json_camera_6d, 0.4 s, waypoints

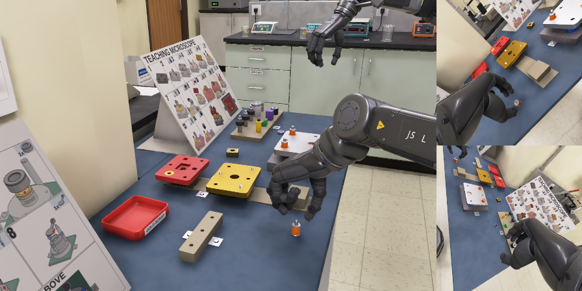R 329 -255 1166, 2 92 39, -92 17 -35, 35, tips 15 22 124, 21 72 125, 4 73 125, -13 73 122, -27 75 109. L 143 116 696, 3 92 40, 79 22 -57, 29, tips 15 -24 124, 24 -69 125, 6 -69 125, -10 -40 66, -22 -39 59. Base. Camera 439, -2 -92 -40
{"right": {"position": [0.329, -0.255, 1.166], "rotation": [0.384, 0.355, -0.852, -0.923, 0.168, -0.346], "gripper": 0.035, "thumb": [0.015, 0.022, 0.124], "index": [0.021, 0.072, 0.125], "middle": [0.004, 0.073, 0.125], "ring": [-0.013, 0.073, 0.122], "little": [-0.027, 0.075, 0.109]}, "left": {"position": [0.143, 0.116, 0.696], "rotation": [0.610, -0.331, 0.720, 0.792, 0.223, -0.569], "gripper": 0.029, "thumb": [0.015, -0.024, 0.124], "index": [0.024, -0.069, 0.125], "middle": [0.006, -0.069, 0.125], "ring": [-0.010, -0.040, 0.066], "little": [-0.022, -0.039, 0.059]}, "base": [0.000, 0.000, 0.000]}

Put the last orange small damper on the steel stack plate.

{"right": {"position": [0.329, -0.254, 1.166], "rotation": [0.384, 0.356, -0.852, -0.923, 0.168, -0.346], "gripper": 0.035, "thumb": [0.015, 0.022, 0.124], "index": [0.021, 0.071, 0.125], "middle": [0.004, 0.073, 0.125], "ring": [-0.012, 0.072, 0.121], "little": [-0.027, 0.075, 0.109]}, "left": {"position": [0.142, 0.143, 0.706], "rotation": [0.610, -0.323, 0.723, 0.792, 0.224, -0.568], "gripper": 0.029, "thumb": [0.015, -0.025, 0.124], "index": [0.024, -0.070, 0.125], "middle": [0.006, -0.069, 0.125], "ring": [-0.010, -0.040, 0.066], "little": [-0.021, -0.039, 0.059]}, "base": [0.000, 0.000, 0.000]}
